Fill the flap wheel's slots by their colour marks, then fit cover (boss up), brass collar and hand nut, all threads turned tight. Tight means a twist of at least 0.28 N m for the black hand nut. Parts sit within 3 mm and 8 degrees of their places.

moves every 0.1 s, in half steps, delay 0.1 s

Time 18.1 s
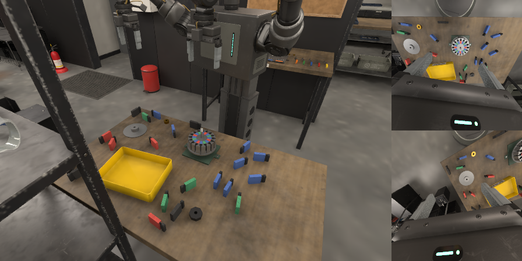C537 R426564491500600500575500433110e414492553 L505566438500600500575500434110e558490403

hold
B500500504
B500500513
B500500526
R503500497 L503500497 B500500540
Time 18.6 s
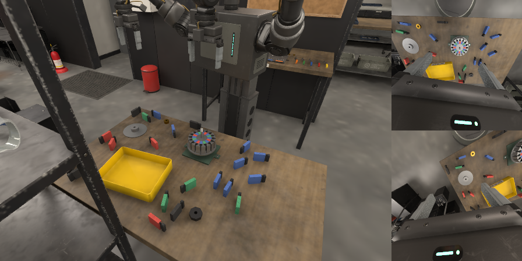C537 R427564489500600500576500435110e414492551 L507566437500600500576500435110e560490404

B500500551
R504498495 L505500497 B500500560
R503498497 B500500567
B500500573
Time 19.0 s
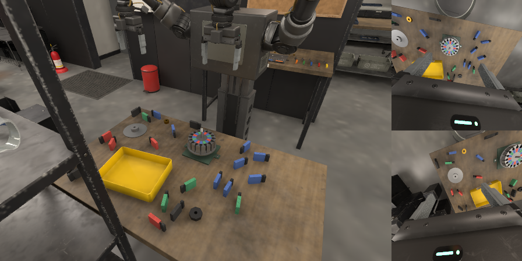C537 R435564469500600500586500448110e412492531 L522566431500600500586500449110e577490407

B500500576
R502500501 L502500501 B500500577
R503500500 B500500573
B500500570
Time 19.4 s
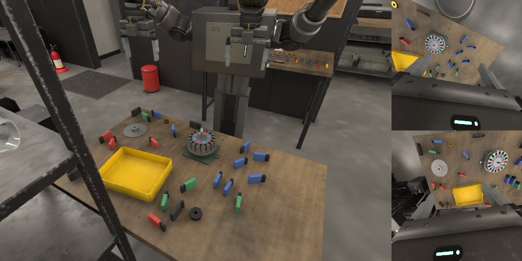C537 R450564445500600500595500469110e414492501 L544566428500600500595500469110e603490416

B500500563
B500500554
B500500545
R497500503 B500500534
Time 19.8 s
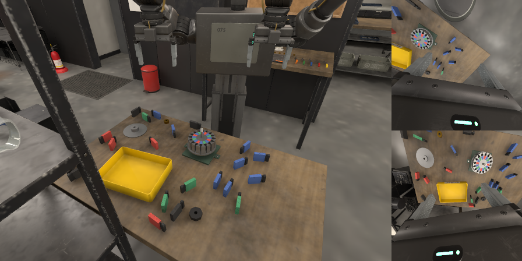C537 R467564429500600500599500487110e421492475 L562566430500600500599500487110e623490429

L497500500 B500500521
R496500502
L494500501
hold
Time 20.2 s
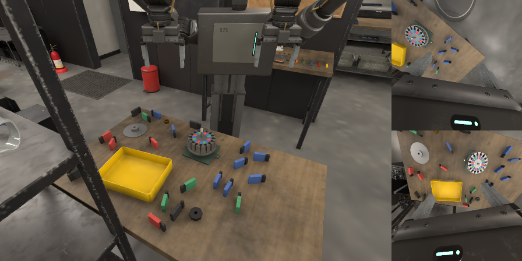C537 R472564425500600500600500492110e425492467 L567566431500600500600500492110e630490435

hold
hold
hold
L502502501
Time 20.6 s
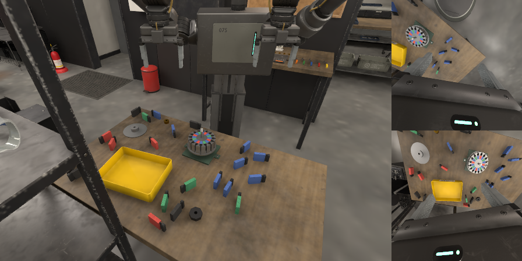C537 R471564426500600500600500492110e425492467 L566566431500600500600500492110e629490434

R500510500e500510500 L500510500e500510500
R499528502e500528500 L497526500e500526500
R499546502e498544499 L500544500e500542500
R500554500e497552497 L500556500e499552494
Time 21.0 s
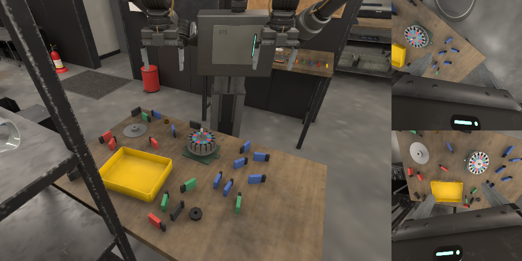C537 R471568426500600500600500492110e425494467 L566570431500600500600500492110e629492434

R501554498e498550496 L501554498e499552494
R501548498e498546499 L500548500e500548497
R500544500e500544500 L500544500e500544500
R499540502e502542501 L500540503e500542503
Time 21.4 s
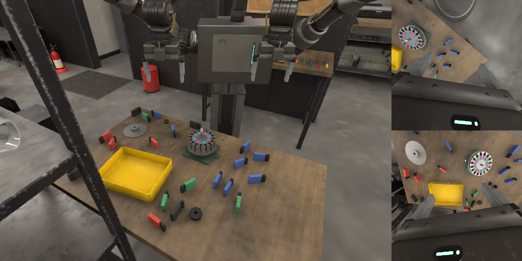C537 R471578425500600500600500492110e424505467 L566581430500600500600500492110e629503433

R499530502e503538505 L502530501e501536508
R500514500
L500502500
hold
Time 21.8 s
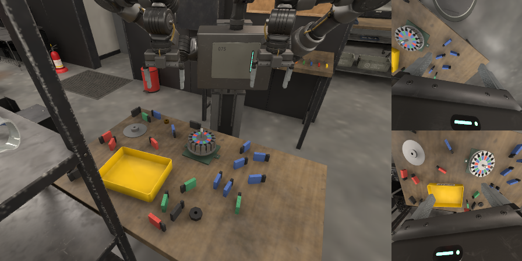C537 R471583426500600500600500492110e425512467 L566586430500600500600500492110e629509435

hold
hold
R500504497500500500460 L498504499500500500460
R504514488500494500460e509498495 L497518497500494500460e496500499
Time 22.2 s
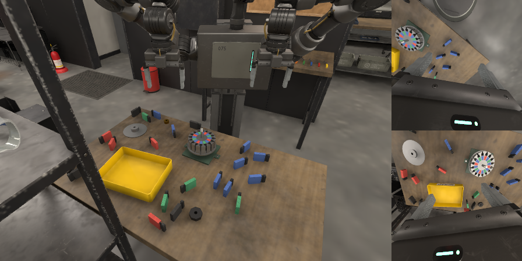C537 R471583426500600500600500492110e425511467 L566586431500600500600500492110e629509434

R512528476500488500460e520492488 L494538498500488500460e491502495
R518548458500478500460e531498471 L489564494500478500460e482520478
R522564443500472500460e533514449 L485584490500472500460e474540459
R525578433500468500460e535530433 L482600488500468500460e467556448
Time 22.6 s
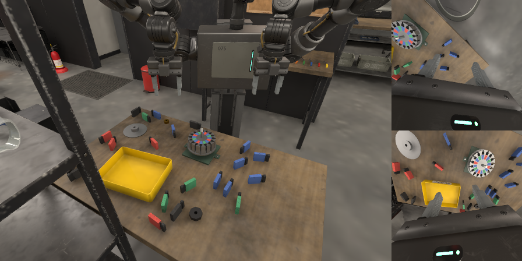C537 R474590420500600500600500503070e428511464 L565595430500600500600500503069e627511433

R528582430500466500460 L480606487500466500463e461564446
R528582430500464500472 L480606489500464500500e463570447
R529580431498464499500 L479604491499464502500e462572452
R529582431498464499500 L481606492499464502500e461576456
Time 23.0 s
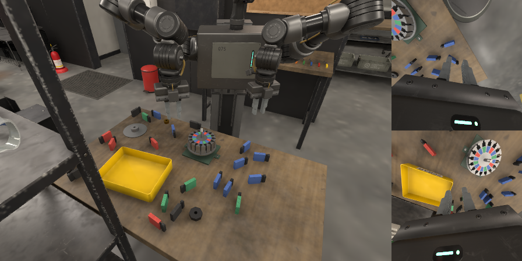C537 R479606406500600501596500526025e436517450 L561616427501600500596499527024e619523422

R531582430497466500500 L480606489499466502500
R529582428497466500500 L480600489500468500500
R529580428498464499500e545568441 L482590491500470500500
R528580430498464499500e548572444 L487570494499476502500
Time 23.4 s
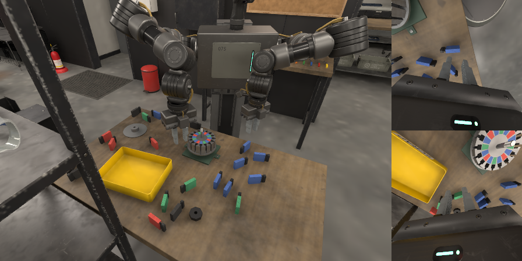C537 R485623392500600500587500549025e446528437 L557637425500600501587499549024e611539414

R528580433500464500500e554572449 L491550495499476502500
R527576434499468502500e556570455 L496526499499452502500
R526570439497470500500e551574462 L500508500500420500500
R522556451497476500500e541564471 L500500500500396500500
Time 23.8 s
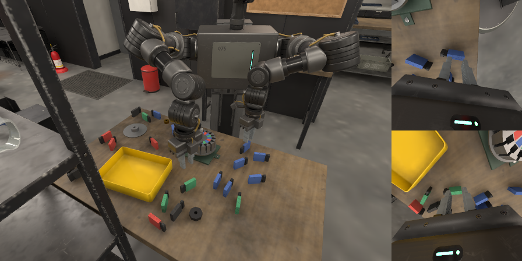C537 R490639378500600501573500568025e457542426 L555646425500600500571500571024e608548411

R513538467498476499500 L500498500500386500500
R505518484500452500500e515524491 L499498502500382500500
R502506494500420500500e505512497 L499500502500382500500
R501500498498394499500 L500500500500380500500
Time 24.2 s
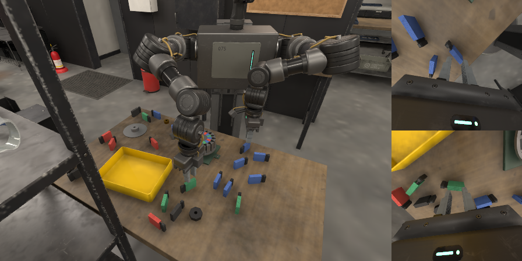C537 R493646372500600501552500586025e464552422 L555646425500600500500500600024e608551410

R500500500498386499500e499494502 L502500501500386500500
R499500502500382500500e499496502 L500500500500412500500
R500498500500386500500e500500500 L500500500500442500500
R500498500500412500500 L500500500500472500500
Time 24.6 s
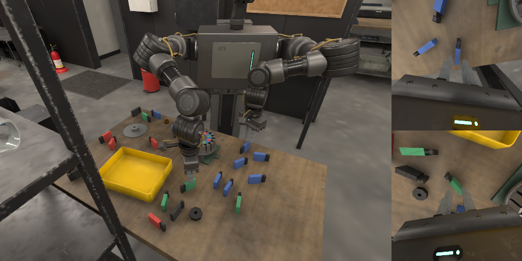C537 R493646372500600500476500597025e464552422 L555646425500600500436500577024e609553410

R502500501500442500500e498506499 L502500501500490500500
R502500501500472500500
R500500500500490500500
hold
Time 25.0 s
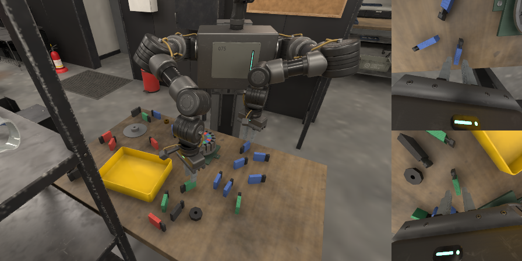C537 R493646372500600500443500582025e464552422 L555646425500600500430500571024e609553410

hold
L497514500498500499500
L496530502
L496542502
L498544499
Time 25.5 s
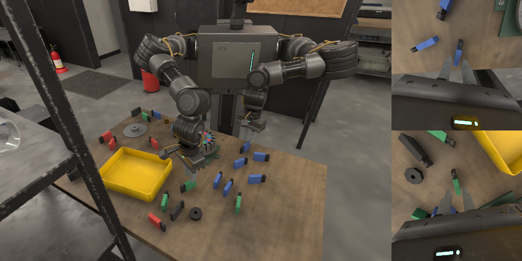C537 R493646372500600500443500582025e464552422 L555649425500600500430500572024e608555409

L500536500
L502526501e497514497
L499512502
hold
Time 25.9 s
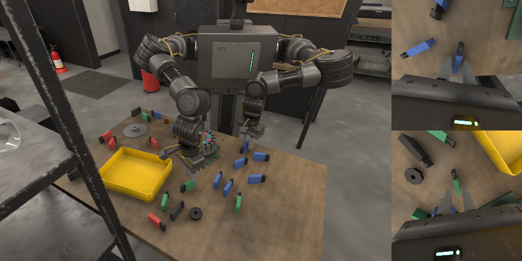C537 R493646372500600500443500582025e464552422 L555656425500600500430500572024e606561408

hold
L501500498500500500475
hold
hold
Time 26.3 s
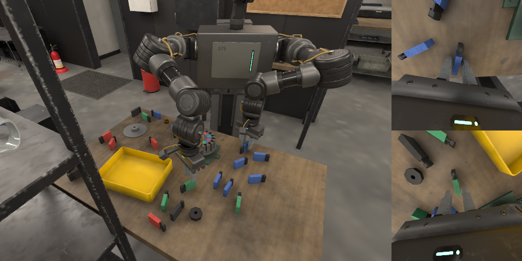C537 R493646372500600500443500582025e464552422 L554656425500600500430500572024e606561408

hold
hold
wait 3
L500498500
L500482500
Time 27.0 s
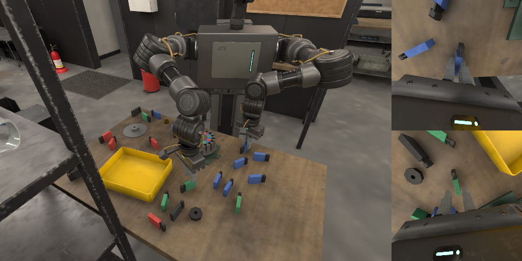C537 R493646372500600500443500582025e464552422 L554656425500600500430500572011e606561408

L499462502
L497438500500504500500
L493426502500510500500
L486430499500522500500e493428518
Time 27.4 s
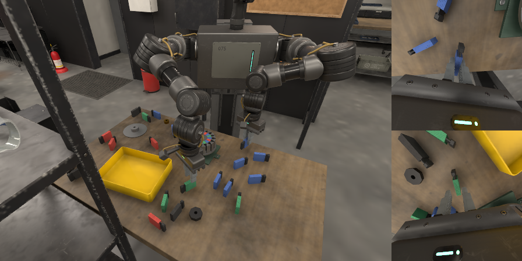C537 R493646372500600500443500582025e464552422 L554648425500600499431500573011e607556409

L478444498500532500500e484426520
L471456495501538498500e475442518
L464466494500538500500e472464513
L457476493500538500500
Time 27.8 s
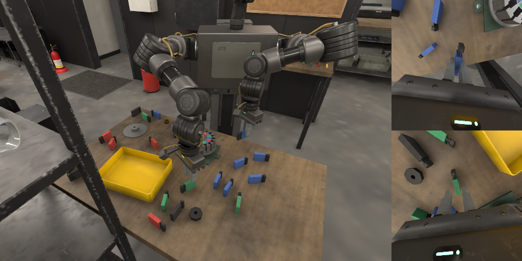C537 R493646372500600500443500582025e464552422 L549637424500600500449501586011e604542413

L452486492500538500500
L449492493500538500500
L449498493500538500500
L449500493500538500500
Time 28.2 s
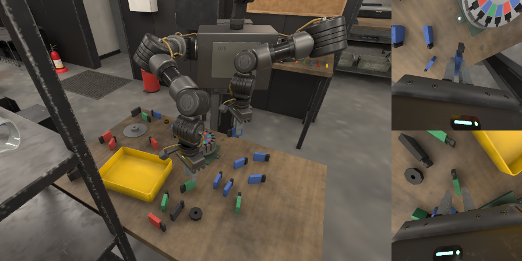C537 R493646372500600500443500582025e464552422 L540634422500600500474501596011e596539415

L449500493500538500500
L451498491499536502500
L455500492499534502500
L465500495500528500500e472508506
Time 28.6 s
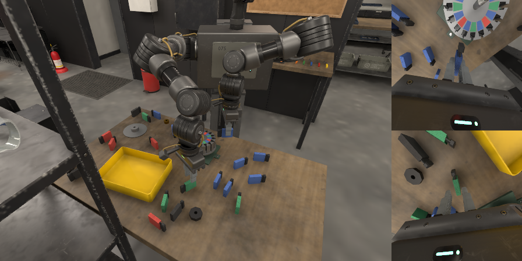C537 R493646372500600500443500582025e464552422 L530634421500600499499501600011e587539417

L475500496500518500500
L488500498500508500500
hold
hold
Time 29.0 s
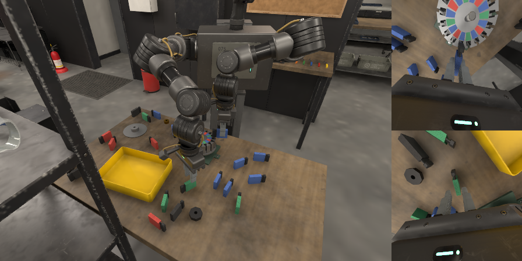C537 R493646372500600500443500582025e464552422 L526634420500600500511500599011e582540418

hold
hold
L497506500502500501500
L497512500
L500520500
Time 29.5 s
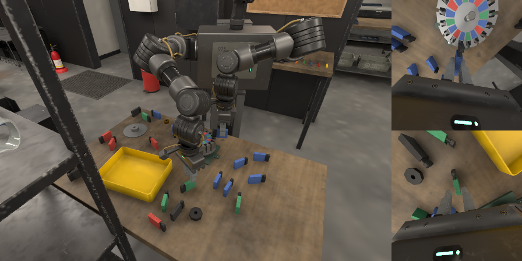C537 R493646372500600500443500582025e464552422 L525634420500600500511500599011e582541418

L500524500
L500532500
L500536500
L500536500
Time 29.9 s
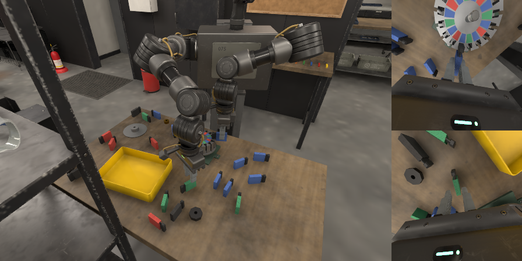C537 R493646372500600500443500582025e464552422 L525639420500600500511500599011e581544417

R500502500 L500532500
R500514503499498502500 L502522501
R500530503 L500514500500500500510
R500542503500498500500 L500506500500500500508
